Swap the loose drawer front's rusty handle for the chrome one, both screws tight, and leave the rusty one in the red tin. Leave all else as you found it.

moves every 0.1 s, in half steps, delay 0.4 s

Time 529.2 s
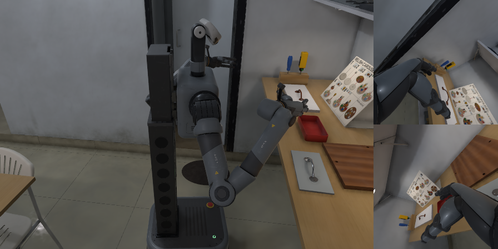C529 R611619517524502597591535477096t517487622i529606624m506607625r482607621e530674435 L570620658595509470472480406096t517513622i529394624m506393625r482393621e455659607

hold
R500496500 L500496500
R500486500e500488500 L500486500e500488500
R500474500e498474501 L500474500e501474497
R500464500e498462501 L500464500e499462498
R500454500e504456499 L500454500e499456503
R500444500e512452498 L500444500e497450510
R500450500e508454497 L500450500e498454505
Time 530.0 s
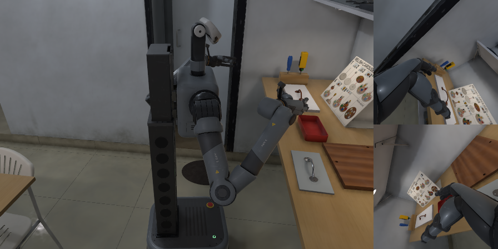C529 R611616517524502597591535477096t517487622i529606624m506607625r482607621e530671435 L570616658595509470472480406096t517513622i529394624m506393625r482393621e455656607

R500458500e500458500 L500458500e500458500
R500460500e498460501 L500460500e501460497
R500460500e498458501 L500458500e502460499
R500460500e497458499 L500458500e500460500
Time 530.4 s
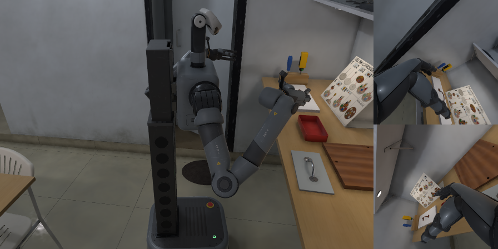C529 R611605517524502597591535477096t517487622i529606624m506607625r482607621e532661435 L570606658595509470472480406096t517513622i529394624m506393625r482393621e455646609

R500460500e498460501 L500460500e499458498
R500460500e498460501 L500460500e499460498
R500458500e500458500 L500458500e500460500
R500458500e500458500 L500458500e500460500
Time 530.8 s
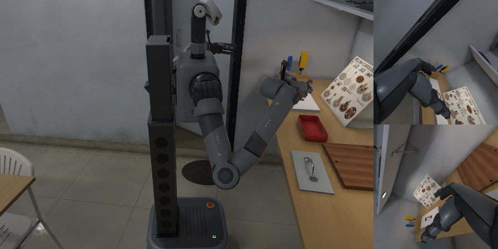C529 R611597517524502597591535477096t517487622i529606624m506607625r482607621e532654435 L570598658595509470472480406096t517513622i529394624m506393625r482393621e455639609

R500460500e498460501 L500460500e499458498
R500460500e498460501 L500460500e499458498
R500462500e494460500 L500464500e501462496
R500472500e486466503 L500472500e502468489
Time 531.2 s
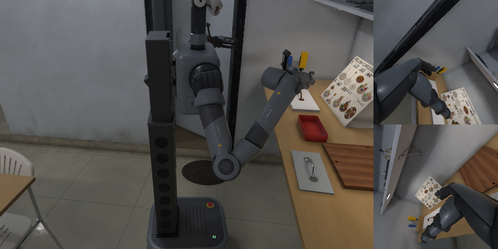C529 R611588517524502597591535477096t517487622i529606624m506607625r482607621e532645435 L570589658595509470472480406096t517513622i529394624m506393625r482393621e455630609

R500486500e488482502 L500486500
Re497496499
hold
R500498500 L500498500
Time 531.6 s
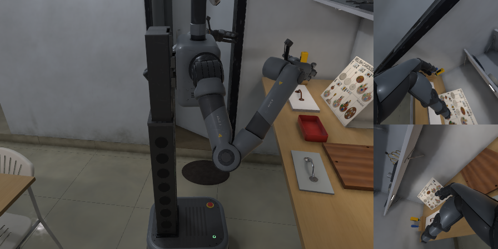C529 R611580517524502597591535477096t517487622i529606624m506607625r482607621e530634435 L570580658595509470472480406096t517513622i529394624m506393625r482393621e455620607

hold
hold
hold
Lr501511502
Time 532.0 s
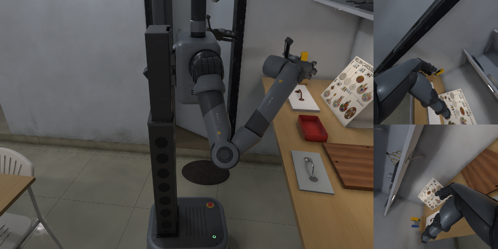C529 R611579517524502597591535477096t517487622i529606624m506607625r482607621e530634435 L570580658595509470472480406096t517513622i529394624m506393625r482393621e455619607

Lr504542495
Lr505563468
Lr504553450
Lr501525456
hold
Lr500501493
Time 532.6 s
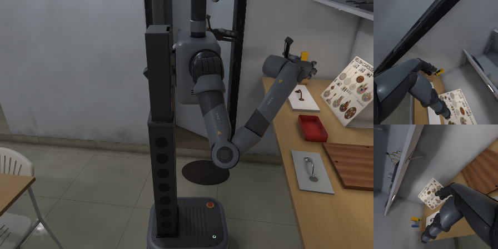C529 R611579517524502597591535477096t517487622i529606624m506607625r482607621e530633435 L570580658595509470472480406096t517513622i529394624m506393625r486435615e455619607

Lr500500495
Lr500499496
R497498499506500504500 Lr500499497
R494494500516498509500e491502499
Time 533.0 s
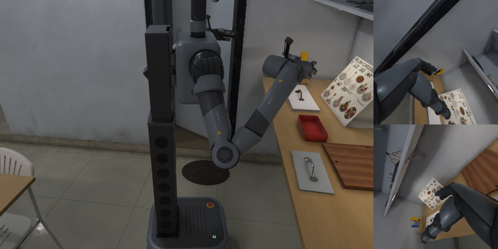C529 R611579517524502597591535477096t517487622i529606624m506607625r482607621e530633435 L570579658595509470472480406096t517513622i529394624m506393625r487460571e455619607

R489488500527496516500e484500497
R486484497538496522500e480500497
R482478492547494530500e473502497
R481474488556494537500e469502496
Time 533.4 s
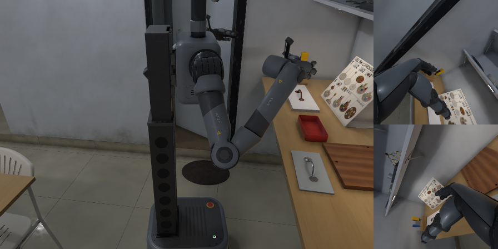C529 R610579517523499597590538478096t517487622i529606624m506607625r482607621e530634436 L570580658595509470472480406096t517513622i529394624m506393625r487460567e455619607

R484470480568492546500e463500496
R487470471577492553500e458500496
R491468458583492559500e454500495
R497470446590490567500e450498497
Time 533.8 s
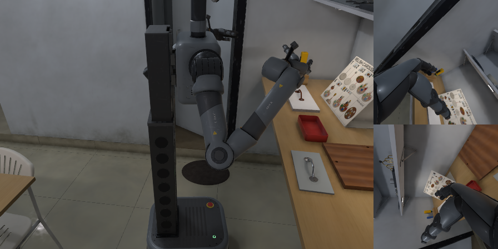C529 R607573515523469592579561500096t517487622i529606623m506607625r482607621e524634435 L570579658595509470472480406096t517513622i529394624m506393625r487460567e455619607

R505476432597488574500e446496498
R515486422603488580500e445494501
R520496414611488583500e443492501
R525510404615488584500e439488503
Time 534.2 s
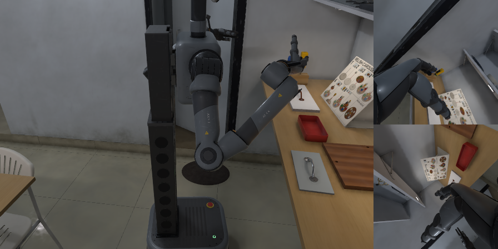C529 R605565507538437568551575542096t517487622i529606623m506607625r482607621e517634434 L570579658595509470472480406096t517513622i529394624m506393625r487460567e455619607

R527528399618488585500e439486503
R529544398622488586500e439486503
R525560399625490582500
R520574401627494580500
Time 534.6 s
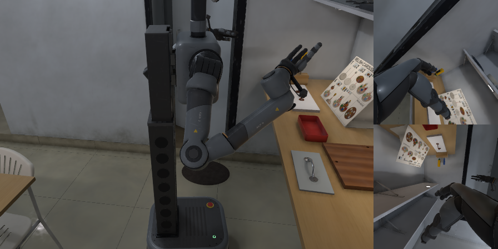C529 R610563488576437518508535593096t517487622i529606623m506607625r482607621e505632433 L570580658595509470472480406096t517513622i529394624m506393625r487460567e455619607

R514584408627498575500
R505590415625502570500
R500596423621508565500
R492598431615512560500
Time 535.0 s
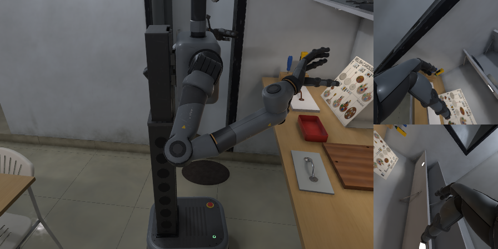C529 R617579462600503491509438578096t517487622i529606623m506607625r482607621e489626433 L570579658595509470472480406096t517513622i529394624m506393625r487460567e455619607

R485596440609516554500
R477592449602520548500e462472505
R474586458592522543500e467472503
R473578465582522538500
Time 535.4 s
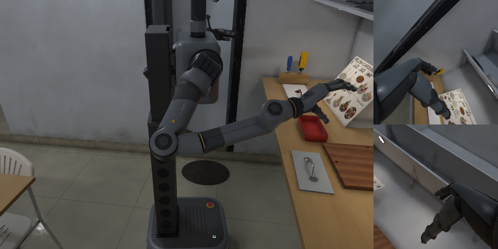C529 R616601445585551514551414500096t517487622i529606623m506607625r482607621e478620434 L570579658595509470472480406096t517513622i529394624m506393625r487460567e455619607

R473570472570522534500
R475560477558520530500
R477548485547518524500e484482502
R481536490534514518500e488486502
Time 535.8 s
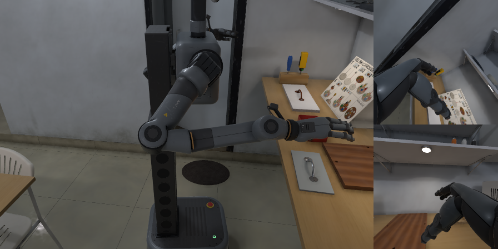C529 R610620436571556542569457442096t517487622i529606623m506607625r482607621e471614435 L570579658595509470472480406096t517513622i529394624m506393625r487460567e455619607

R487524492521510511500e492492503
R494510496510504505500e496496501
Re499498498
R500500500500500500500
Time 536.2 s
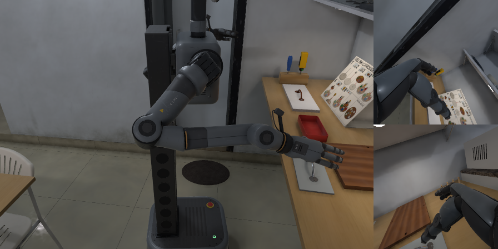C529 R605630433568551552564492424096t517487622i529606623m506607625r482607621e468611436 L570579658595509470472480406096t517513622i529394624m506393625r487460567e455619607

hold
hold
hold
L504498499497500497500
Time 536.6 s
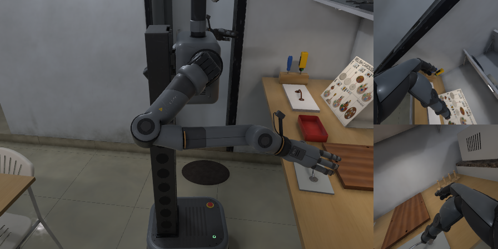C529 R604633432568550554562500422096t517487622i529606623m506607625r482607621e467610436 L570580658595509470472480406096t517513622i529394624m506393625r487460567e455619607

L511498494489502493500
L517496489479504489500e503502508
L524494485470506483500e504500511
L531494480460510478500e507504514
L538492476451512475500e512508517
L541492472440512475500e516508520
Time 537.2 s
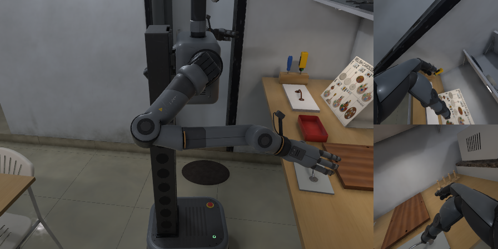C529 R604633432568550554562500422096t517487622i529606623m506607625r482607621e467610436 L571579657595505469471477407096t517513622i529394624m506393625r487460567e456620608

L544492469431514474500e516508522
L548496468422516473500e518508526
L550500467412520474500e520510527
L551508465403522478500e523510528
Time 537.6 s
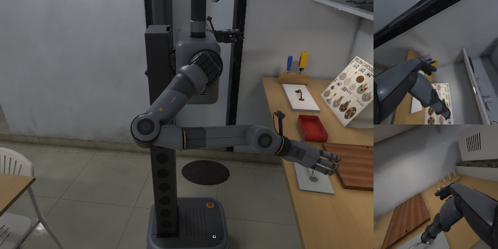C529 R604633432568550554562500422096t517487622i529606623m506607625r482607621e467610436 L578577653591481465460457419096t517513622i529394623m506393625r487460567e458620611

L553516464398524482500e523508528
L553524459392524488500e525508527
L554536455387526494500e525506527
L552546449382528498500e524504530
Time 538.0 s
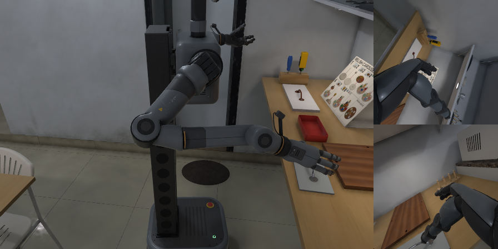C529 R604633432568550554562500422096t517487622i529606623m506607625r482607621e467610436 L588574646580445476440430460096t517513622i529394623m506393625r487460567e462623616

L552558443381528505500e524504530
L549566436381526513500e526502531
L543574429383526519500e525500529
L535580421385524522500
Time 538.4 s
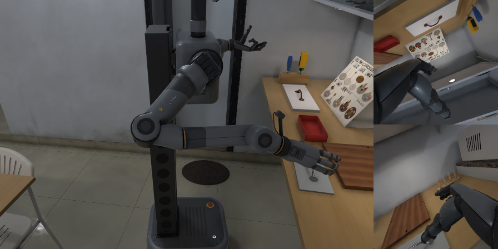C529 R604633432568550554562500422096t517487622i529606623m506607625r482607621e467610436 L599579639572433515432434532096t517513622i529394623m506393625r487460567e467625622

L529584415389520527500
L519586412394516532500e523498523
L509586412402514533500e520498520
L498582413409510535500e519494523
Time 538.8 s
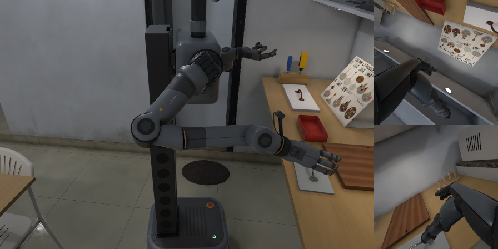C529 R604633432568550554562500422096t517487622i529606623m506607625r482607621e467610436 L610594626583469547447485584096t517513622i529394623m506393625r487460567e473626628

L492578418416508537500e520494525
L485572424424504536500e518492521
L482566432434502535500e516492520
L478558440442500534500e515492518
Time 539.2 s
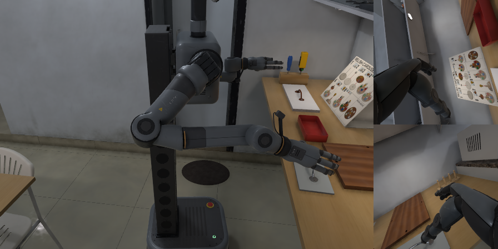C529 R604633432568550554562500422096t517487622i529606623m506607625r482607621e467610436 L615615607589525538454543578096t517513622i529394623m506393625r487460567e478626632

L477550449451498530500e512494517
L478540457461498527500e511494513
L482534468470498522500e508496510
L486524478478498516500e507496508
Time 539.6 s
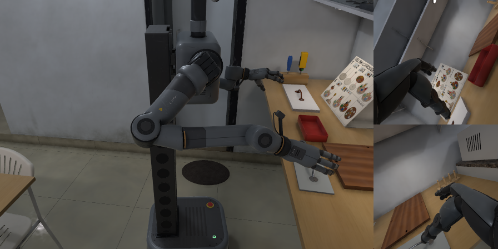C529 R604633432568550554562500422096t517487622i529606623m506607625r482607621e467610436 L612633589577563509441566546096t517513622i529394623m506393625r487460567e482625636

L491514486487498511500e505496507
L495506493e503498503
Le501500502
hold
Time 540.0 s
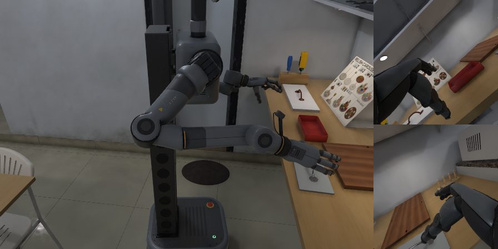C529 R604633432568550554562500422096t517487622i529606623m506607625r482607621e467610436 L606644578562577487426563523096t517513622i529394623m506393625r487460567e484624639

hold
R500498500t500503501i500497501m500497500r500497500 Lt500497501i500503501m500503500
Rt500508502i499492501m500491500r501491500 L500498500t500492502i499508501m500509500
Rt500511502i499489501m500488500r501488500 Lt500488502i499511501m500512500
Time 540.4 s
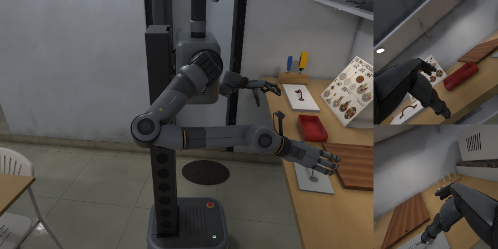C529 R604633432568550554562500422096t517487622i529606623m506607625r482607621e467610436 L605645577559579484424561520096t517513622i529394623m506393625r487460567e485624639

R501500502t500508501i499489500m500488500r501488500 Lt500490501i499512500m500512500
Rt500504500i500496500m500495500r500495500 Lt500492500i499506500m500505500
Rt500503500i500496500m500496500r500496500 Lt500493500m500503500r500500499
Rt500503500i500498500 Lt500500499i500502500m500502500
Rt500503500 Lt500499500i500501500m500501500
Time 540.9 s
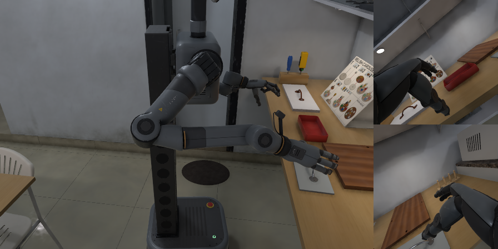C529 R604632432568550554562500422087t517494624i528598625m506599625r483599621e467610436 L605645577559579485424561520087t517506624i528402625m506401625r487460567e485624640

Ri500499500 Lt500489500i500506500m500506500r500500499
Rt499500500 Lt500498500i500502500m500503500r500500501
Rt500502500i500498500m500499500 Lt500493500i500504500m500504500r500500499 B500500504
Rt500507500i500495500m500497500 Lt500504500i500499500m500499500r500500501 B500500510
Rt500499500i500499500m500499500 Lm500499500 B500500519
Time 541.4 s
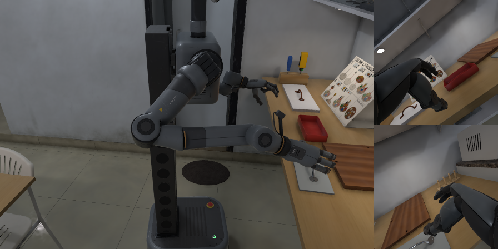C529 R604632433568550554562500422073t517501624i528591625m506592625r483591621e467610436 L605645577560579485424561520072t517498624i528410625m506408625r487460566e485624640

Rt500499500i500502500 Li500498500m500499500 B500500527
Rm500501500 L501500502500498500500 B500500534
R501500502m500501500 B500500540
B500500546
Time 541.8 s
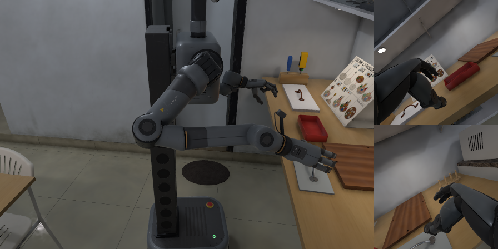C529 R606632434567550555564500423067t517505624i527588625m506590625r483591621e468610436 L604645579560579486423561519064t517493624i527413625m506411625r487460566e484624639

B500500552
B500500558
R501498502 L499500503 B500500563
B500500568
